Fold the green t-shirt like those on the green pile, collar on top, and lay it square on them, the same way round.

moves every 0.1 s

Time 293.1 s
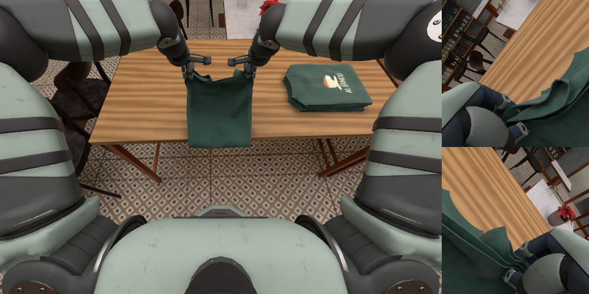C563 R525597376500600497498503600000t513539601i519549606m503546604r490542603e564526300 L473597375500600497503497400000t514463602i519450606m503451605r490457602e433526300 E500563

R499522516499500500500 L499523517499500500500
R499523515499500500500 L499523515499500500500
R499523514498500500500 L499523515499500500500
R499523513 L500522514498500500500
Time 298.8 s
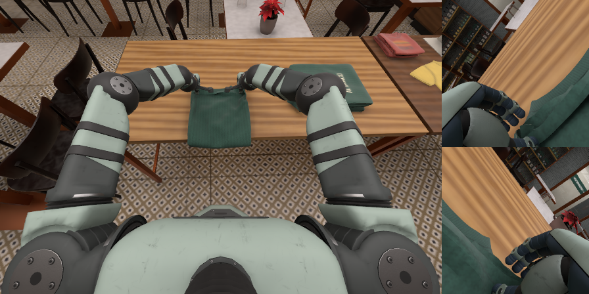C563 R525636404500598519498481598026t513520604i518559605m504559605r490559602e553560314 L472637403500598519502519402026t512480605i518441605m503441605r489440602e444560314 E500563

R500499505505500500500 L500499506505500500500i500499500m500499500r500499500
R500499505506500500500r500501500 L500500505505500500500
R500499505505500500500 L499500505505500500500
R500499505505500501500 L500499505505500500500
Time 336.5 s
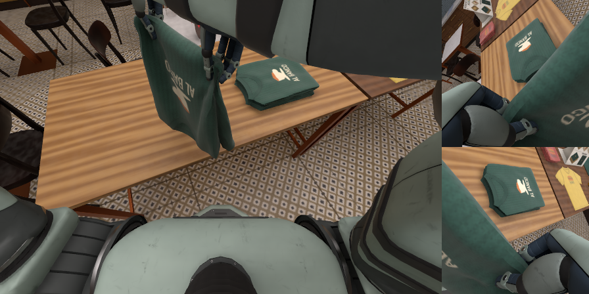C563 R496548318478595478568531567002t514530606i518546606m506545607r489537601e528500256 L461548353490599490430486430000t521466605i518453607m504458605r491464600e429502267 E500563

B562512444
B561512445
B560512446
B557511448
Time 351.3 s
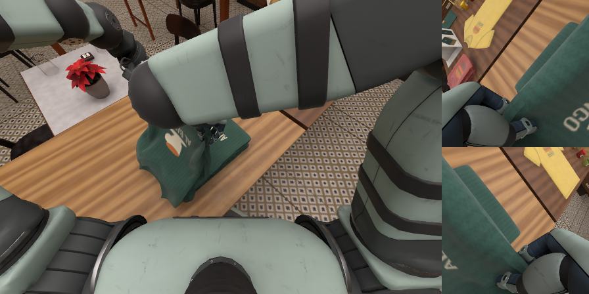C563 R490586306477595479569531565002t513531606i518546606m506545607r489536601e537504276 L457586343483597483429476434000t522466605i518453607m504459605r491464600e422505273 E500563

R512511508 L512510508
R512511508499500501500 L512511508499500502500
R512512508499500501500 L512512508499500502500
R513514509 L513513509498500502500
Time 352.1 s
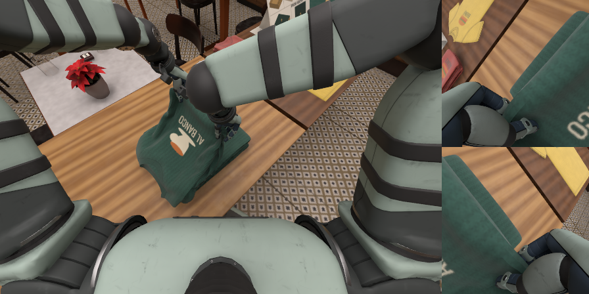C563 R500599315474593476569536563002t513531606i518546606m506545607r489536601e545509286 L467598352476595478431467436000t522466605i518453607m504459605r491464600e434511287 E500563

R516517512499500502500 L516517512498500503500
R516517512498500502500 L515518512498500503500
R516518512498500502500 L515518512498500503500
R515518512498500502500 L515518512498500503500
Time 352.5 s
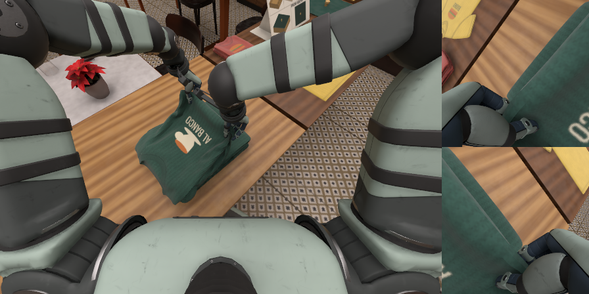C563 R507606321471592473568539562002t513530606i518546606m506545607r489536601e550513291 L473606357472593475432462437000t522466605i518453607m504459605r491464600e442517295 E500563

R514518512499500502500 L514518512497500502500
R513517510499500502500 L513517511497500502500
R511517509498500502500 L511517510498500503500
R510515508498500502500 L510516508499500503500
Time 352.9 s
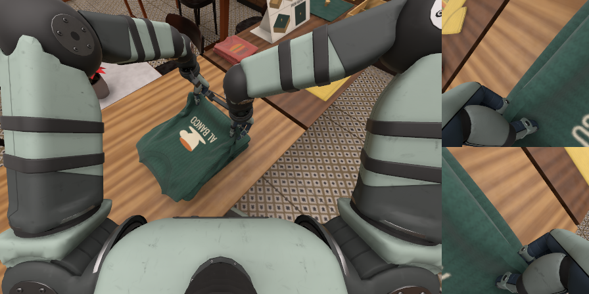C563 R512614325468590471566543561002t513530606i518546606m506545607r489536601e554518295 L478614362468590471434457439000t522466605i518453607m504459605r491464600e450525302 E500563

R509514507499500502500 L509514507499500502500
R508513506499500502500 L508513506499500501500
R507513505 L507512505499500501500
R506511504499500501500 L505511504499500502500
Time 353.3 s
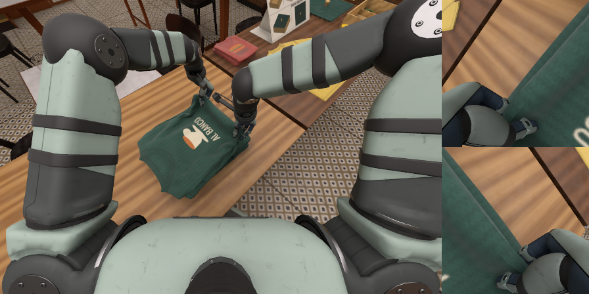C563 R515620328467589469565545561002t513530606i518546606m506545607r489536601e557522299 L481620365466589469434455440000t522466605i518453607m504459605r491464600e454532305 E500563

R504509503499500501500 L504509503
R503505501499501501500 L503505501499500501500
hold
R500499499500500500500
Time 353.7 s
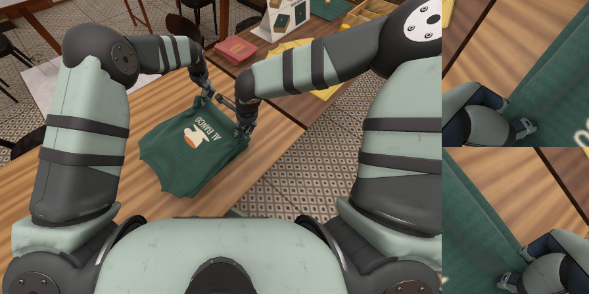C563 R516622329465588468565547560002t513530606i518546606m506545607r489536601e558524300 L482622365465588468435453441000t522466605i518453607m504459605r491464600e457535306 E500563

R500499499
hold
hold
hold
R502500500499500501500 L501500501
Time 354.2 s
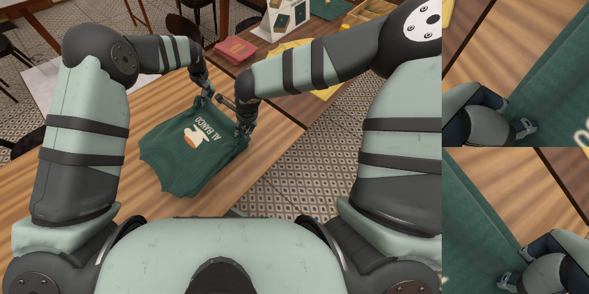C563 R516622329465588468565547560002t513530606i518546606m506545607r489536601e558524300 L482621366465588468435453440000t522466605i518453607m504459605r491464600e457535307 E500563

R503501502 L503501502499499501500
R505503504499500502500 L504503503498500502500
R506504504498500502500 L505503504498500502500
R506504504498500502500 L506504505498500502500
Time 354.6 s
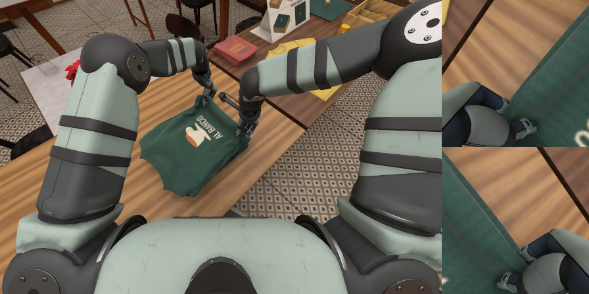C563 R518623331463586466564550559002t513530606i518546606m506545607r489536601e560525301 L484623367463586466436450442000t522466605i518453607m504459605r491464600e460539308 E500563

R506504504498500502500 L506504504498500502500
R505505504498500502500 L505505503499500502500
R505505503 L504505503499500502500
R504505503499500501500 L504505502499500502500
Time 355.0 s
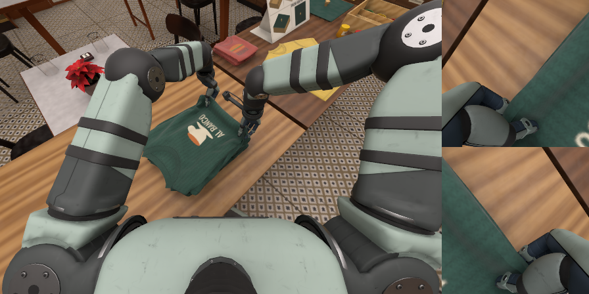C563 R520625333461585464562553558002t513530606i518546606m506545607r489536601e562527302 L486625369461585464438447443000t522466605i518453607m504459605r491464600e464545309 E500563

R503504502499500501500 L503504502499500501500
R502503501499501501500
hold
hold
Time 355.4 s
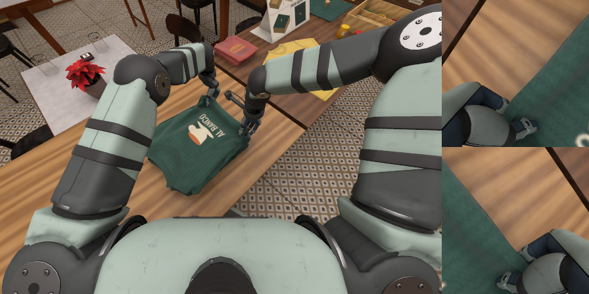C563 R520626333459584463562555556002t513530606i518546606m506545607r489536601e564528303 L487626370460584463438446443000t522466605i518453607m504459605r491464600e465548310 E500563

hold
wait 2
R501501500501500499500t505541476i497476487m498486491r501498499 L501501500t497464478i498526487m500509495
R502502501502500498500t503530486i498483492m498489494r501501500 L502502501502500499500t494474487i498519492m500505497r499497501
R503502501503500497500t500511496i499496498m498498497r499508501 L502502502503500498500t491493497i500506497m499497499r499490502
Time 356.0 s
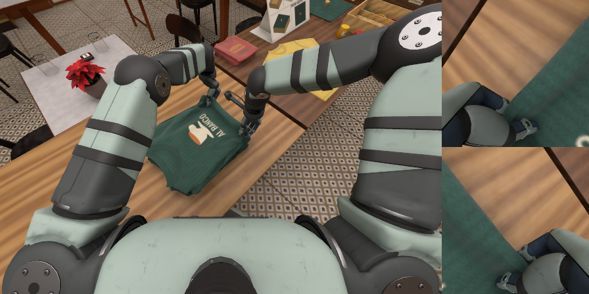C563 R521626334460585464562553557003t513530606i519546606m504546607r490538602e563528303 L487626371461585465437447443000t522467605i519452607m504458605r490462601e465548310 E500563

R503502502504500496500t499504499i499499499m499499498r500507500 L502501502503499496500t490499499i500503498m500497500r499492502
R503502502504500495500t499501499i498502499m499501498r500510500 L502501501504499495500t489502499i498500498m500495500r499492501
R503501501505500494500t500505498i499498498m499498497r501505500 L502500501505500495500t489499499i499503498m500498500r500496500
R502500501506500494500t500503498i499500498m499501498r501507500e491500501 L502499501505500495500t492501498i499500498m500496499r500495500
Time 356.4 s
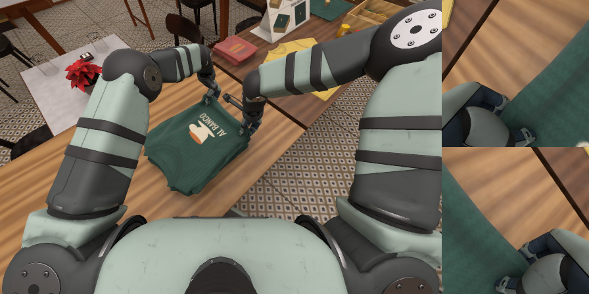C563 R522627335466589469566545560009t512527606i517549606m503549606r490548602e560528302 L489627371467589469434454440007t513472605i518451605m503452606r490453602e462545310 E500563

R502499501505500495500t500506497i500499498m500499498r500501500 L501499500506500495500t494499498
R502499501506500494500t500503498i500502499m500503499r500503500 L501499501506500494500t495502498i500496499m500494499r500495500
R502499501507500493500t500503498i500502499 L502499501506500493500t497501499m500497500
R502499501507500493500t500499498i500505499m501506499r500505500 L502498501507500493500t499505500i500494500m500496501r500494500
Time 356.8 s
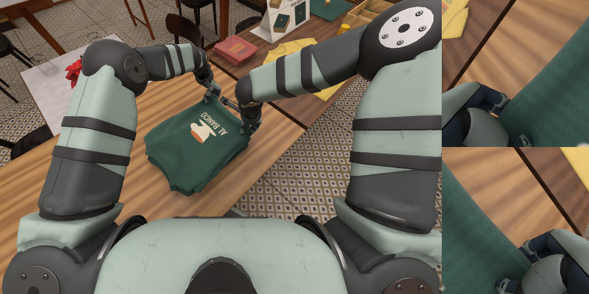C563 R523627336475594477569534564012t512527604i517552604m503552605r490552602e556527302 L489627372475594477431466436015t508474603i517447604m503447605r490448602e457542309 E500563

R502498501506500493500r500503500 L502498500507500493500t501505500i500495500
R502498500506500493500t500495499i500507500m501506500r500505500 L502498500506500493500t502508500i500494501m500494500r500494500
R502498501507499493500t500494500i500505501m500504501r500505500 L502498500506500493500t503504501i500498501m500497500r500497500
R501498501506499494500t500490500i500506501m500506501r500507500 L502498501506500493500t503504501i500496501m500495500r500495500
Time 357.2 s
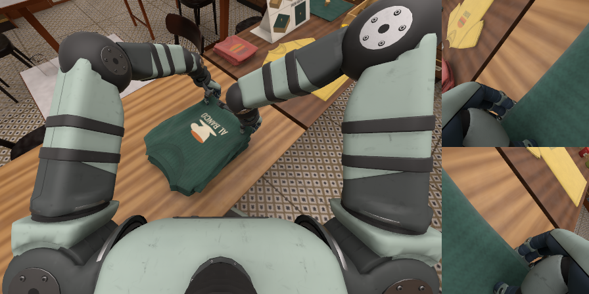C563 R524626337485598486572521567025t512521603i517559605m504559605r490558602e550526301 L491626373484598486428479434027t511481604i517441605m503442605r490442602e451539309 E500563

R501498501506500494500t500492500i500503501m500504501 L502498501505500494500t502501501i500498500m500497500r500497500
R502498500505500495500t500493501i500505500m500506500r500506500 L502498500504500495500t501504500i500495500m500495500r500494500
R502498500504500497500t500493501i500507500m500507500r500508500 L502498499504500496500t501507500i500493500m500493500r500492500
R501499499502500498500t500492501i500510500m500509500r500510500 L501498499t501510500i500490500m500490500r500490500
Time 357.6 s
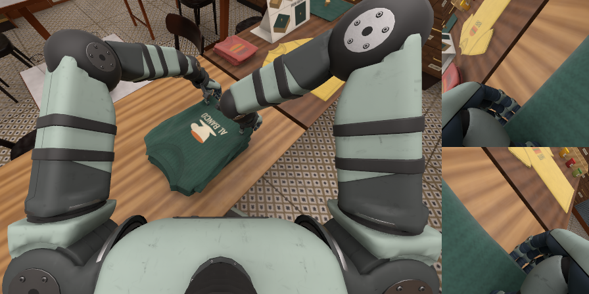C563 R525626338491599492573512567042t512512604i517566605m504567605r490567602e545525301 L492626374491599492427488433039t513487605i517435605m503435605r490434602e447538309 E500563

Lt500508500i500492500m500492500r500492500
R500500499
hold
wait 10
R501498499i500499500r500499500 L500498499
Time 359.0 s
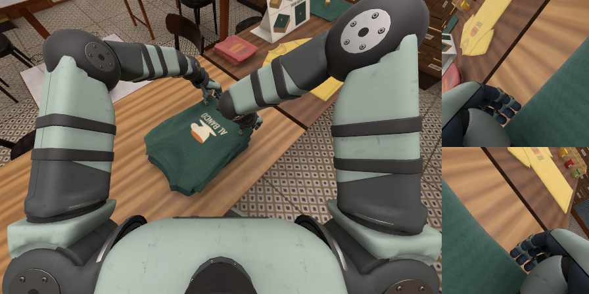C563 R525626338491599492573512567052t512507604i517572605m504571605r490572602e544525301 L492626374491599492427488433052t512493605i517428605m503428605r489427602e447538309 E500563

R502494499t500497500i500502500m500503500r500503500 L501494501t500503500i500497500m500497500r500497500
R504489498501500499500i500503500 L501489503501500499500
R506485497 L500485505502500499500r500498500
R506482496501500499500 L497482505502500498500
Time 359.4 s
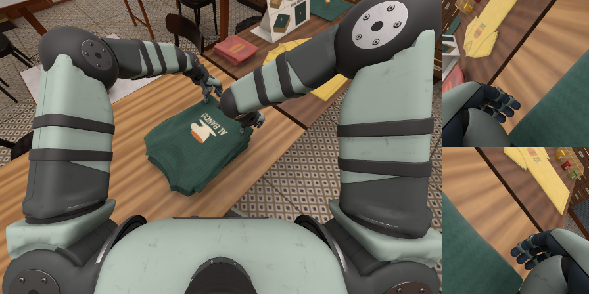C563 R527622337492599493573511567057t512505604i518574605m504574605r490575602e546523299 L492622376492599493427489433057t512496605i518426605m503426605r489425602e447536308 E500563

R506482495502500499500 L495482504501500498500
R505482493503500499500 L493482504501500498500
R503483490503500499500 L490483504501500497500
R501484487503500499500 L487484504500500497500
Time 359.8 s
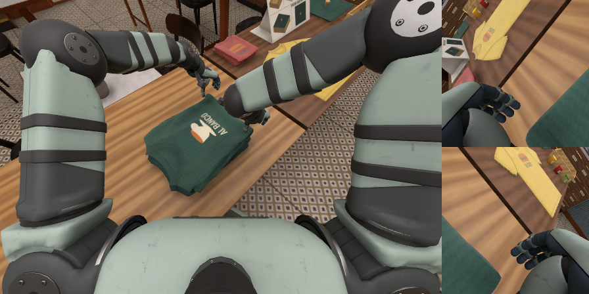C563 R529615335493600496573507568057t512505604i518575605m504574605r490575602e547517294 L489615378495600494427493432057t512496605i518426605m503426605r489425602e443534307 E500563

R499486484503500500500 L485486503500500497500
R497488482503500500500 L484487502500500497500
R496490482503500500500 L485490501500500497500
R496492484 L487492501500500498500
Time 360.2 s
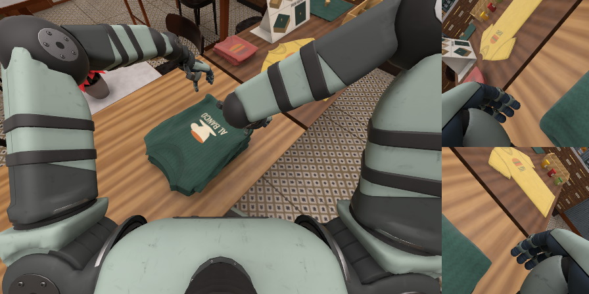C563 R528610328494600501573504568057t512505604i518575605m504574605r490575602e547512290 L483610380500600494426496432057t512496605i518426605m503426605r489425602e438532306 E500563

R498496490 L492496500500500499500
hold
hold
hold
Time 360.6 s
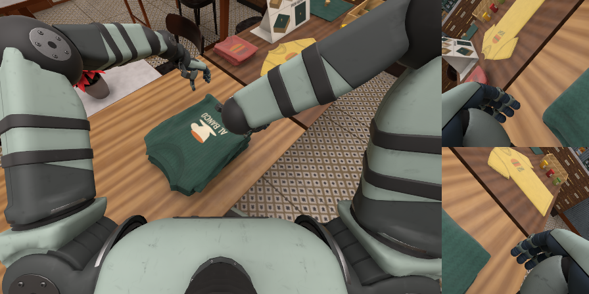C563 R527609326494600501573504568057t512505604i518575605m504574605r490575602e547511288 L481609380501600494426497432057t512496605i518426605m503426605r489425602e436532305 E500563

hold
hold
L501498499
hold
hold
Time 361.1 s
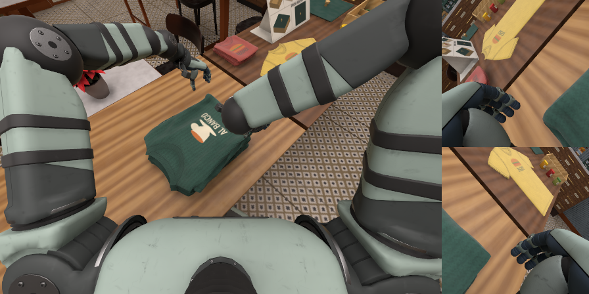C563 R527609326494600501573504568057t512505604i518575605m504574605r490575602e547511288 L481609380501600494426497432057t512496605i518426605m503426605r489425602e436532305 E500563

hold
B498502500
B490510500
B479521500
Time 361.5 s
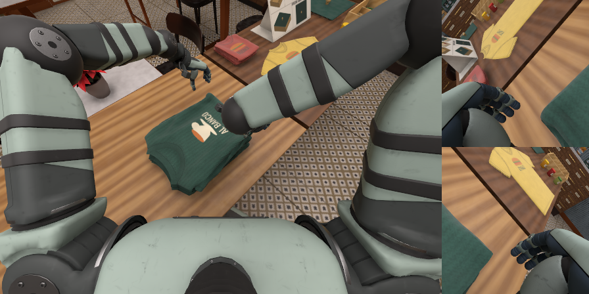C563 R527609325493600501573505568057t512505604i518575605m504574605r490575602e546511288 L480609379500600494426496432057t512496605i518426605m503426605r489425602e436532305 E500563

L497497495 B469530500
B462537501
B458541501
B457542500
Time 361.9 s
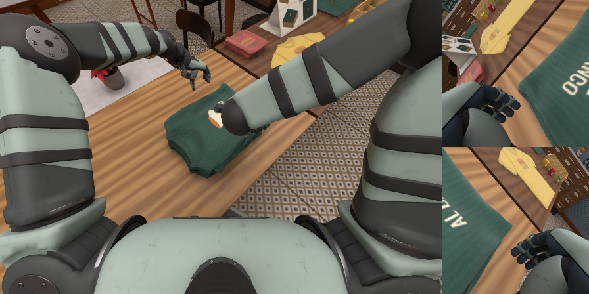C563 R527609326494600501573503568057t512505604i518575605m504574605r490575602e549511291 L481608380501600494426497432057t512496605i518426605m503426605r489425602e439532308 E500563

B460539500
B467532500
B475524500
B487513500
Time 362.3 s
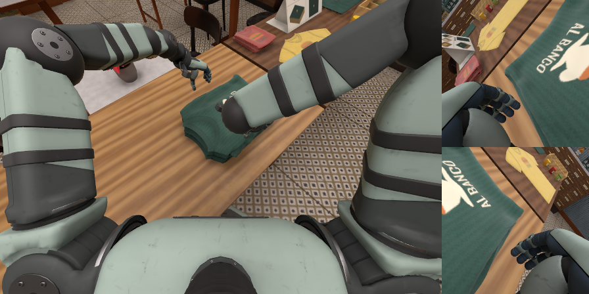C563 R528609327494600501573503568057t512505604i518575605m504574605r490575602e549512291 L482608381501600494426497432057t512496605i518426605m503426605r489425602e439533308 E500563

hold
hold
hold
hold
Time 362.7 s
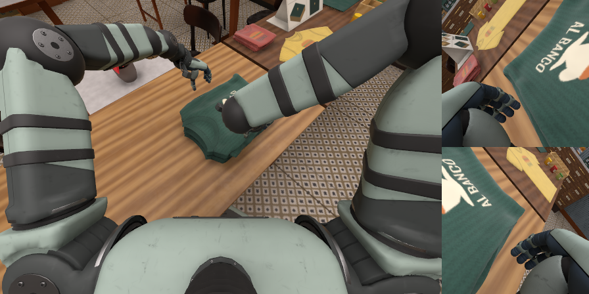C563 R527609326493600501573504568057t512505604i518575605m504574605r490575602e546511288 L481609380500600494426496432057t512496605i518426605m503426605r489425602e436533305 E500563

hold
hold
hold
hold
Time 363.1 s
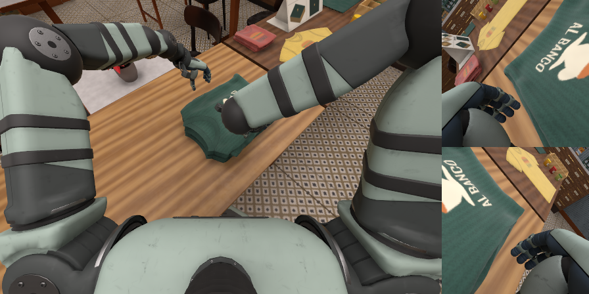C563 R527609326494600501573504568057t512505604i518575605m504574605r490575602e547511289 L481609380501600494426497432057t512496605i518426605m503426605r489425602e437532306 E500563

hold
hold
R500501493501500500500 L494501500500500499500
R500503487502500501500 L488503502
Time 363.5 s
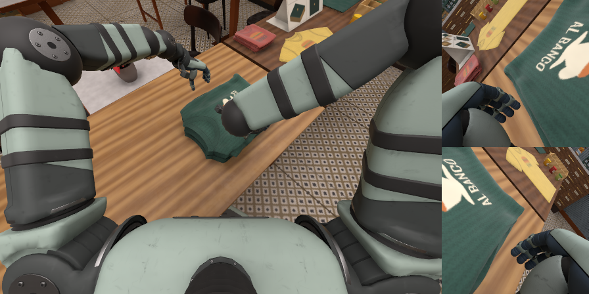C563 R527610324494600502573503568057t512505604i518575605m504574605r490575602e546511288 L479609380502600494426497432057t512496605i518426605m503426605r489425602e436533305 E500563

R499506484502500501500 L484506503499500498500
R500508483502500501500 L484508504498500497500
R500510482503500501500 L483511504498500497500
R500511482503500502500 L483512504499500497500
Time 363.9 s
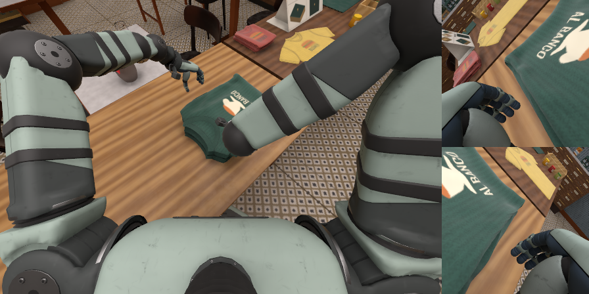C563 R527613318492600506573502568057t512505604i518575605m504574605r490575602e544512288 L473613382505599491426498433057t512496605i518426605m503426605r489425602e432537307 E500563

R500513484503500502500 L485512503499499497500
R499515486503500501500 L488514502499499497500
R499516489503501501500 L491516501499500498500
R500516492502501502500 L494517500499500498500
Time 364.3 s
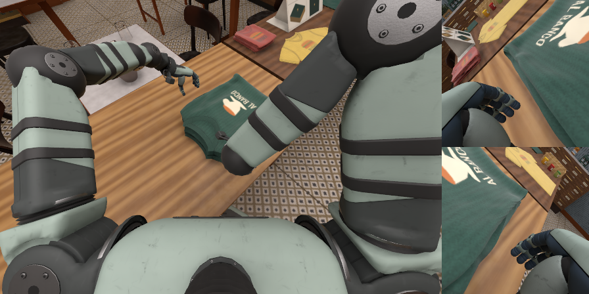C563 R526620313491599510574500567057t512505604i518575605m504574605r490575602e537515290 L468620384509599490426500432057t512496605i518426605m503426605r489425602e428543309 E500563

R501517495502500502500 L496518499499500498500
R501518496 L498518499499500499500
R500517496 L498517499499500499500
R500516497501500501500 L499517499
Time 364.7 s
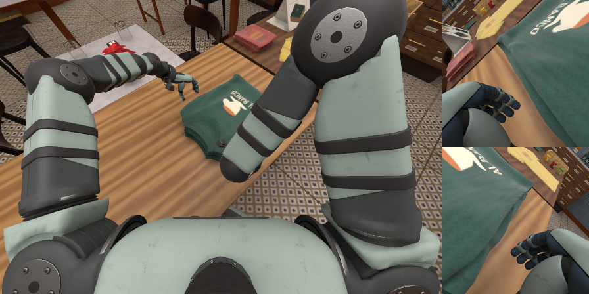C563 R526627312489599512574500568057t512505604i518575605m504574605r490575602e530521294 L466628384511599488426500432057t512496605i518426605m503426605r489425602e427549310 E500563

R501515497 L499516499
R501513498501500501500 L500513499499500500500
R501507499 L501507498
hold
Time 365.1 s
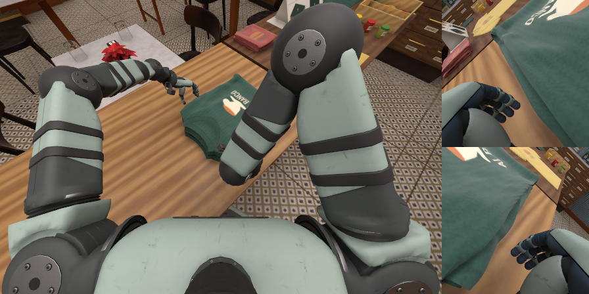C563 R526632312488598513574500567057t512505604i518575605m504574605r490575602e527526296 L466633384511598487426499432057t512496605i518426605m503426605r489425602e428554311 E500563

R501500498
hold
hold
hold
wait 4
